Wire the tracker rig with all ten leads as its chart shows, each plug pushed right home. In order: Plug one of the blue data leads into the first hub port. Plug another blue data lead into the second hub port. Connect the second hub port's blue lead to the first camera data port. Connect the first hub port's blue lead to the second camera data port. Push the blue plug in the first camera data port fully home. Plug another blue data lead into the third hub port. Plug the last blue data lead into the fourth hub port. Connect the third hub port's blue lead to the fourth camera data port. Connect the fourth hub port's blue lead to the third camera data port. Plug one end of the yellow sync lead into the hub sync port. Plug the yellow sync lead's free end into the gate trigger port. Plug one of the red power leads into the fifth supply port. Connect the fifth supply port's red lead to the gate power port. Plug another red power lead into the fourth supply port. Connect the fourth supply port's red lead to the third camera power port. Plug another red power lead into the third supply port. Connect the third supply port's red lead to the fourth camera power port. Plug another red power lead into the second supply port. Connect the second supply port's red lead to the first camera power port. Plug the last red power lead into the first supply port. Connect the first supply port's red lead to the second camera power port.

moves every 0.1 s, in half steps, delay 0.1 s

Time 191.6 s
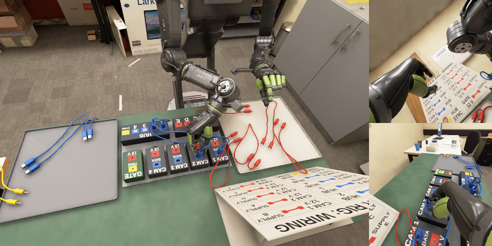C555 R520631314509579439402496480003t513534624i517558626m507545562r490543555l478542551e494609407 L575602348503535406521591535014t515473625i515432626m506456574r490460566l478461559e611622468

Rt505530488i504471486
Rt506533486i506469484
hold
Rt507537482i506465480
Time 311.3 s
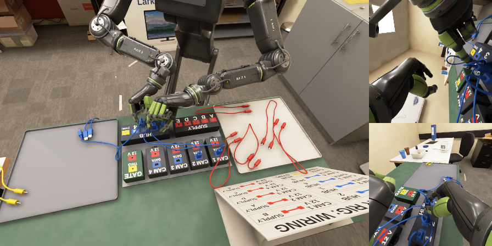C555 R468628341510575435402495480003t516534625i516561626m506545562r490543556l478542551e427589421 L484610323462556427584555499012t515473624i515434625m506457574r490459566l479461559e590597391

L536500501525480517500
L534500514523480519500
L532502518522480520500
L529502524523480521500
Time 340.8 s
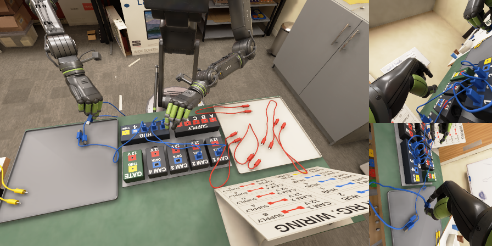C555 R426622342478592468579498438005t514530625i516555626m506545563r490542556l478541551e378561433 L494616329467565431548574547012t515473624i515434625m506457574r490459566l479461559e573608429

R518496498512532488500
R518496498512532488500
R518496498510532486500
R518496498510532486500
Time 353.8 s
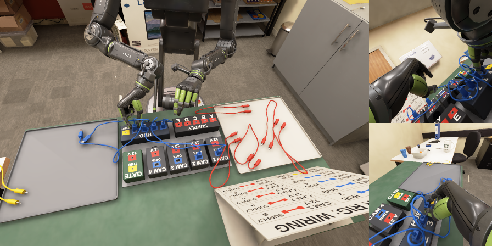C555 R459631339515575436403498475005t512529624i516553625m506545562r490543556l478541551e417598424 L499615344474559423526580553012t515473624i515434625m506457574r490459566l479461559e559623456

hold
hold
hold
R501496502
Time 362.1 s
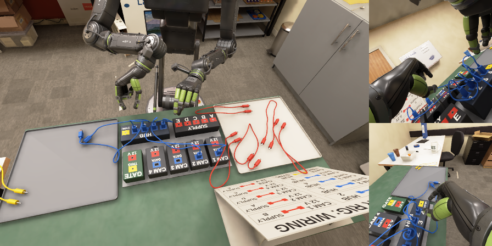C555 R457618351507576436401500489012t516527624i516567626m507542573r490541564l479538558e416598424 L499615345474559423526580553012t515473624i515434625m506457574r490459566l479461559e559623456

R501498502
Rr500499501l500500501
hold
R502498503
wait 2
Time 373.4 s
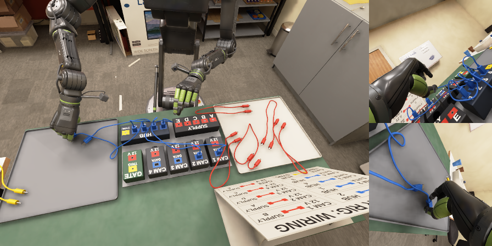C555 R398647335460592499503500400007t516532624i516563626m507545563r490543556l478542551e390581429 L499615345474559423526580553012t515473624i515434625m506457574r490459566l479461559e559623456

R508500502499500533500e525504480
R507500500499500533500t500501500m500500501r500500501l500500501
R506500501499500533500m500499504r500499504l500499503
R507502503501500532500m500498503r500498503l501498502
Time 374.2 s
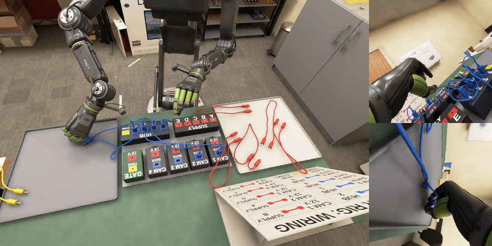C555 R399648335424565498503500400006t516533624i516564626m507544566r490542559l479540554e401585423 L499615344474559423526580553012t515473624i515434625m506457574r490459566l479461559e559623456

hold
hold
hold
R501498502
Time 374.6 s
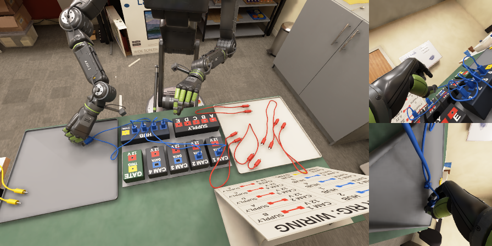C555 R399648335424564498503500400005t516533624i516562625m507544567r490542560l479540554e401585423 L499615345474559423526580553012t515473624i515434625m506457574r490459566l479461559e559623456

Rt499501500i500499500m500500503r500499503l500499503
Rt499505500i500495500m499500507r500499506l500499506
hold
Rt500505500i500494500
Rt500505500i501493500
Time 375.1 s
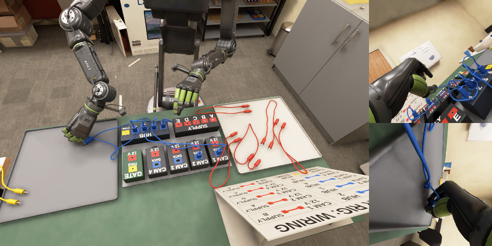C555 R399648335424564498503500400001t515536625i516560626m506544573r490541565l478539559e401585423 L499615345474559423526580553012t515473624i515434625m506457574r490459566l479461559e559623456

Rt500505500i501493500
Ri501493499
Rt501506497i502490496m500500499r500500499l501500499
Rt501511495i502486494m500500497r500500497l501500497
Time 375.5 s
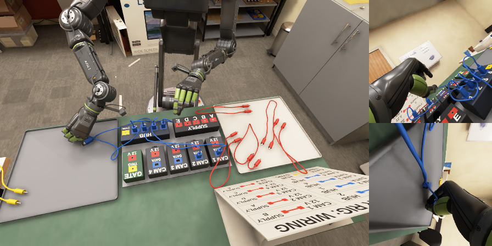C555 R399648335424564498503500400000t515540625i516556627m506544574r490541566l478539560e401585423 L499615345474559423526580553012t515473624i515434625m506457574r490459566l479461559e559623456

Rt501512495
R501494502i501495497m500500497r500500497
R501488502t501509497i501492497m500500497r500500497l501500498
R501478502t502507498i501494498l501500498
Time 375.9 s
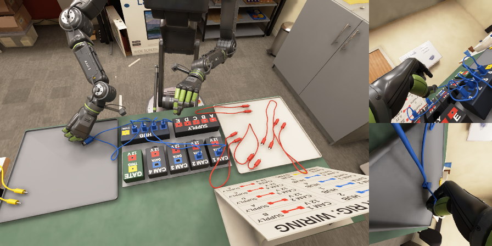C555 R399648335424565498503500400000t514543623i517551624m506544570r490541562l479539557e401585423 L499615345474559423526580553012t515473624i515434625m506457574r490459566l479461559e559623456

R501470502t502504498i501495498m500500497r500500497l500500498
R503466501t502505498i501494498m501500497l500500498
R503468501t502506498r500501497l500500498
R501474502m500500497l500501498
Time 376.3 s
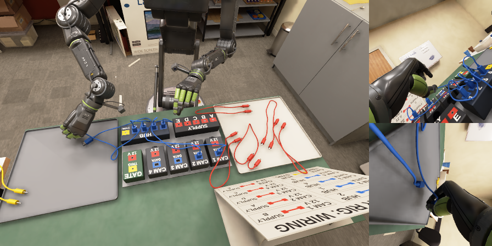C555 R399643335424565498503500400000t514542623i517552625m506544567r490540560l479540554e399583423 L499615345474559423526580553012t515473624i515434625m506457574r490459566l479461559e559623456

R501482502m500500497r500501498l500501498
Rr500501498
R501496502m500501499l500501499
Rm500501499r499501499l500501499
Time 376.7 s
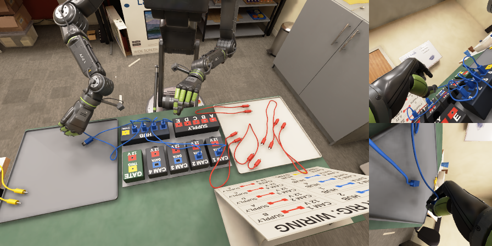C555 R399640335424565498503500400000t513541624i517552625m507544564r490541557l478541552e398582423 L499615345474559423526580553012t515473624i515434625m506457574r490459566l479461559e559623456

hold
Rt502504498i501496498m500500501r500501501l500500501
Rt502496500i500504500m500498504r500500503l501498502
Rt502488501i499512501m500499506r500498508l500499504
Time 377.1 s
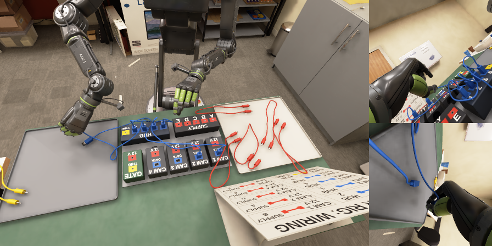C555 R399640335424565498503500400000t513541623i517552625m507545563r490542556l478542551e398582423 L499615345474559423526580553012t515473624i515434625m506457574r490459566l479461559e559623456

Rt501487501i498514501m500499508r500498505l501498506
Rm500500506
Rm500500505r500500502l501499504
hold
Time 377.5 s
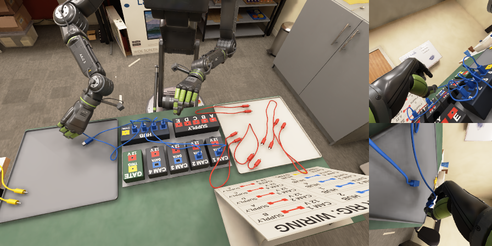C555 R399640335424565498503500400010t515529624i515565626m507544572r490540563l479539557e398582423 L499615345474559423526580553012t515473624i515434625m506457574r490459566l479461559e559623456

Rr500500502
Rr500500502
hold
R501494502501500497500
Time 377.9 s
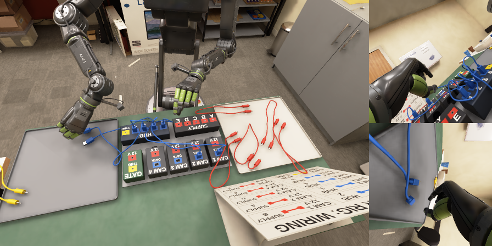C555 R399640335424565498503500400012t515528624i515566626m507544574r490540565l479539559e398582423 L499615345474559423526580553012t515473624i515434625m506457574r490459566l479461559e559623456

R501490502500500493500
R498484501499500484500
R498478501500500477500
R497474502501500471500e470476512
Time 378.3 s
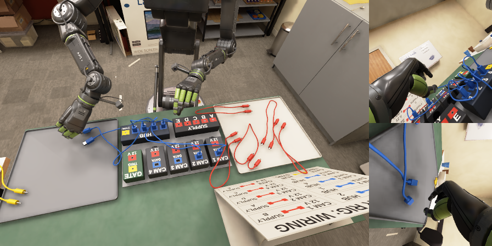C555 R399639335428569498503500400012t515528624i515566626m507544574r490540566l479539559e396581424 L499615344474559423526580553012t515473624i515434625m506457574r490459566l479461559e559623456

R498472501502500468500
R498472501499500468500
R498472501500500469500
R497478502501500476500
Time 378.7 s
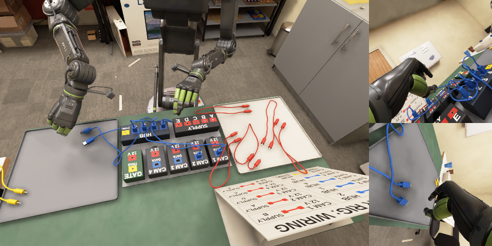C555 R399634335446584498503500400012t515528624i515566626m507544574r490540566l479539559e389576427 L499615345474559423526580553012t515473624i515434625m506457574r490459566l479461559e559623456

R498482501498500482500
R501490502498500489500
hold
hold
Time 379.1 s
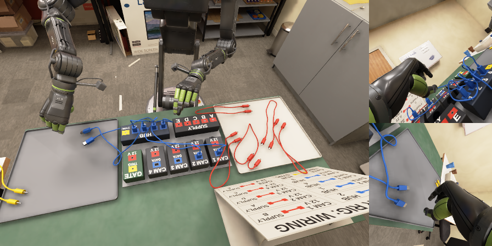C555 R399631335458591498503499400012t515528624i515566626m507544574r490540566l479539559e386575429 L499615345474559423526580553012t515473624i515434625m506457574r490459566l479461559e559623456

R514496510501496502500
R528496518501490502500
R543494528500484500500
R553492536500480500500
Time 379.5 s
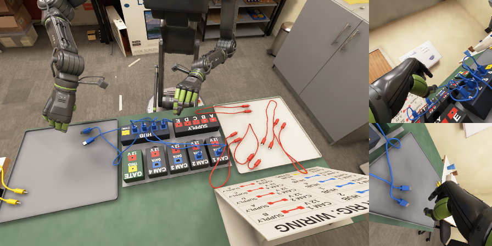C555 R402631337458591497507500400012t515528624i515566626m507544574r490540566l479539559e385575430 L499615344474559423526580553012t515473624i515434625m506457574r490459566l479461559e559623456

R548494532500482500500
R534496521500488500500
R516498511
R506498506
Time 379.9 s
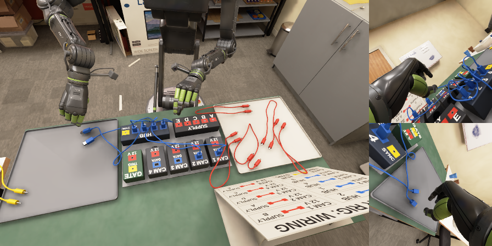C555 R411630343459591491519500402012t515528624i515566626m507544574r490540566l479539559e383575433 L499615345474559423526580553012t515473624i515434625m506457574r490459566l479461559e559623456

hold
R501496502
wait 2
R503496501
R503496501500498500500
R503496501
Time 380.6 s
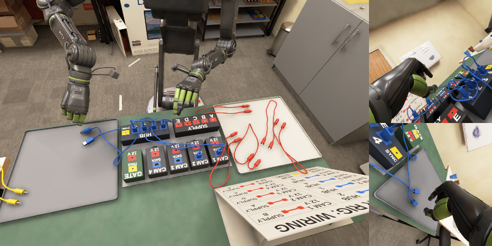C555 R411630343459591492519500402012t515528624i515566626m507544574r490540566l479539559e383575433 L499615345474559423526580553012t515473624i515434625m506457574r490459566l479461559e559623456

R501496502500500500500
hold
hold
R503504501499500506500
R503512501497500511500
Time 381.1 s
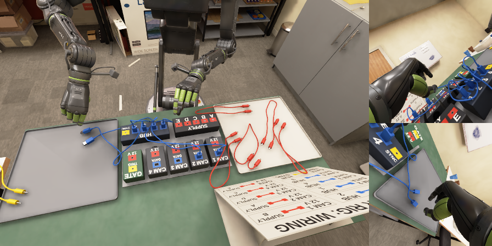C555 R411630343459591491520500402012t515528624i515566626m507544574r490540566l479539559e383575434 L499615345474559423526580553012t515473624i515434625m506457574r490459566l479461559e559623456

R504522500497500518500
R503530498495500526500
R503538498494500532500e528520480
R503540498494500532500
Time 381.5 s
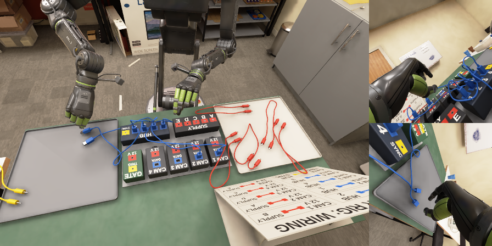C555 R411635342447584489520500402012t515528624i515566626m507544574r490540566l479539559e386578432 L499615345474559423526580553012t515473624i515434625m506457574r490459566l479461559e559623456

R503536498494500532500
R504536500495500529500
R504530500495500522500
R503526501497500514500
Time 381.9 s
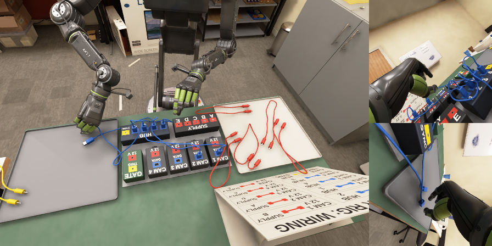C555 R411643341429569486520500402012t515528624i515566626m507544574r490540566l479539559e393584428 L499615345474559423526580553012t515473624i515434625m506457574r490459566l479461559e559623456

R501520502
R501514502
R501508502
R501506502
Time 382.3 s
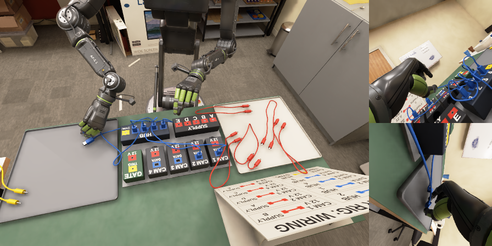C555 R411648341425565485520500402012t515528624i515566626m507544574r490540566l479539559e397587427 L499615345474559423526580553012t515473624i515434625m506457574r490459566l479461559e559623456

hold
hold
hold
R501496502
R501492502
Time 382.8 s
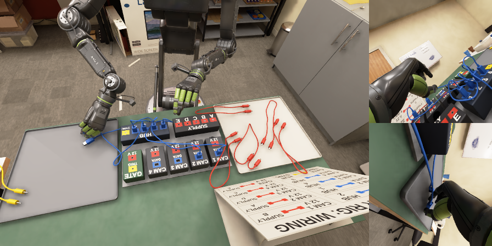C555 R411649341425565485520500402012t515528624i515566626m507544574r490540566l479539559e397587427 L499615345474559423526580553012t515473624i515434625m506457574r490459566l479461559e559623456

hold
hold
hold
Rt500505500i500494500
hold
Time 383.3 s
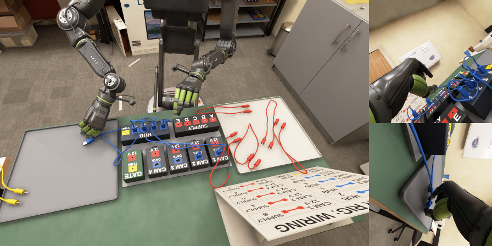C555 R411648341425565485520500402012t515528624i515566626m507544574r490540566l479539559e396587427 L499615344474559423526580553012t515473624i515434625m506457574r490459566l479461559e559623456

Ri500494500
Rt500504500i501493500
Rt501502500i501496499
Rt501506498i501493497m500500499r500500499l500500499
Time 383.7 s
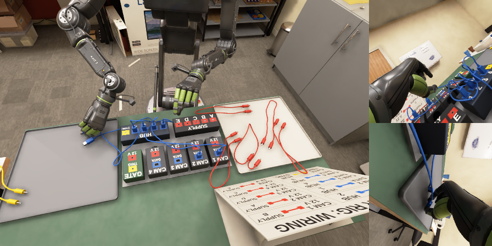C555 R411648341425565485520500402005t515531625i515560627m507544574r490540566l479539559e396587427 L499615345474559423526580553012t515473624i515434625m506457574r490459566l479461559e559623456

Rt502511496i502490495m500500497r500500497l500500497
Rt501512496i502489496l501500497
Rm500500497r500500497
Rm500500497r500500497l501501497
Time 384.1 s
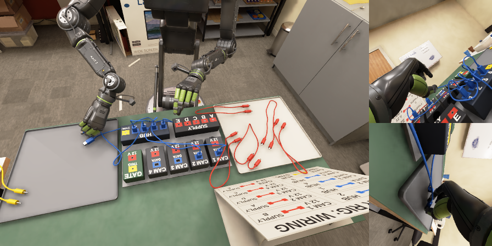C555 R411648341425565485520500402004t515533624i516559625m507544571r490540563l479539557e396587427 L499615345474559423526580553012t515473624i515434625m506457574r490459566l479461559e559623456

Rm500500497
Rm500500497r500500497
Rm500500497r500501497l500500498
Rt502513496i502486495m500500497l500500498
Rt502517495i502483494m500500497r500501497
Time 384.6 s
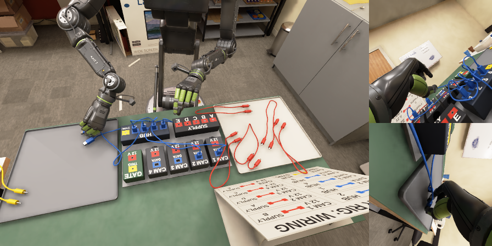C555 R411648341425565485520500402004t515533624i516559625m507544567r490541559l479540553e396587427 L499615345474559423526580553012t515473624i515434625m506457574r490459566l479461559e559623456

Rt503517494m500500497l500501499
R501494502t503518494m500501498r500501498l500501499
R501490502i503483493m500501498
R501484502r499501499l500501499
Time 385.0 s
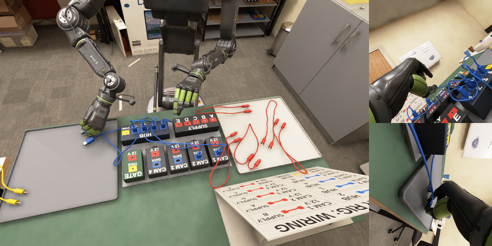C555 R411647341425565485520500402004t515533624i516559625m507545563r490542556l479541552e396587427 L499615345474559423526580553012t515473624i515434625m506457574r490459566l479461559e559623456

R501478502r499501499
R503470501
R503466501
R501470502
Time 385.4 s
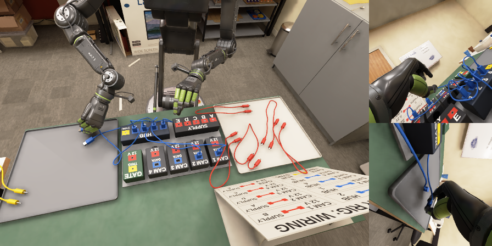C555 R411643341425565485520500402004t515533624i516559625m507545563r490543556l478542551e395585427 L499615345474559423526580553012t515473624i515434625m506457574r490459566l479461559e559623456

R501478502
R501488502
R501494502
hold
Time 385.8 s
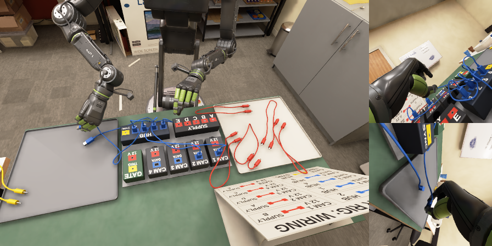C555 R411639341425565485520500402004t515533624i516559625m507545563r490543556l478542551e394584427 L499615345474559423526580553012t515473624i515434625m506457574r490459566l479461559e559623456

hold
R503456501e490478495
R503412501e480460494
R501394502e478458495
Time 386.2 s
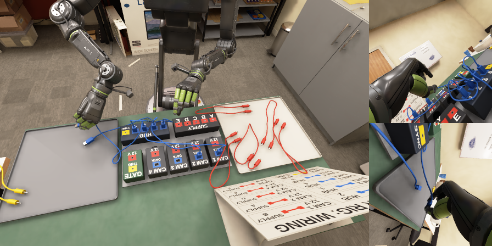C555 R411630341425565485520500402004t515533624i516559625m507545563r490543556l478542551e391579427 L499615344474559423526580553012t515473624i515434625m506457574r490459566l479461559e559623456

R501404502e482464494
R501440502e492480495
Re500492496
hold
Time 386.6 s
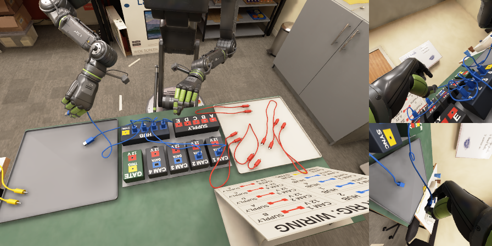C555 R411617341425565485520500402004t515533624i516559625m507545563r490543556l478542551e388574426 L499615345474559423526580553012t515473624i515434625m506457574r490459566l479461559e559623456

hold
hold
B504501507
B511502522
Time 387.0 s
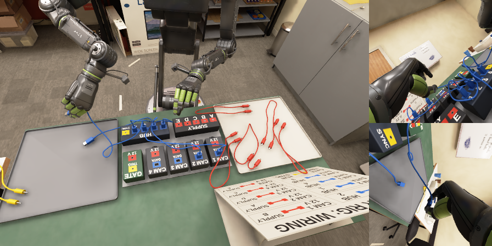C555 R412617341425565484520500402004t515533624i516559625m507545563r490543556l478542551e389574425 L500615344475559423526581553012t515473624i515434625m506457574r490459566l479461559e560623456

B520504540
B526505553
R506500494501500502500 B530506559
R503498498 B529506557
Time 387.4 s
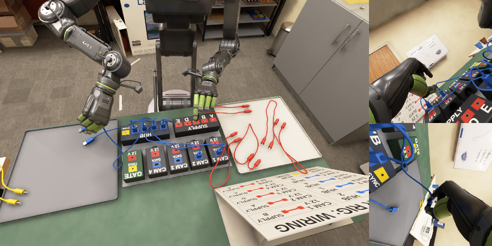C555 R432617322428565475532500405004t515533624i516559625m507545563r490543556l478542551e397574407 L519615337485559421519580556012t515473624i515434625m506457574r490459566l479461559e563623455

B524505549
B516503534
B508501516
hold
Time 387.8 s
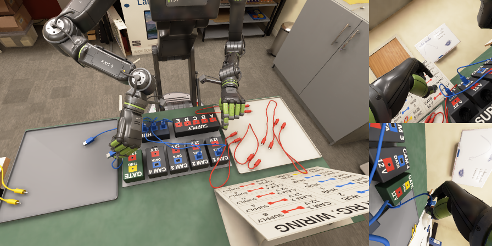C555 R456618305431564466544500410004t515533624i516559625m507545563r490543556l478542551e411574383 L540616331495559420511580558012t515473624i515434625m506457574r490459566l479461559e569623455

hold
hold
hold
hold
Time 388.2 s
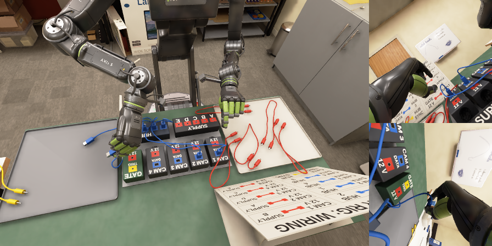C555 R455617306431564466544500410004t515533624i516559625m507545563r490543556l478542551e412574382 L539615332495559419512580558012t515473624i515434625m506457574r490459566l479461559e569623455

hold
hold
hold
hold
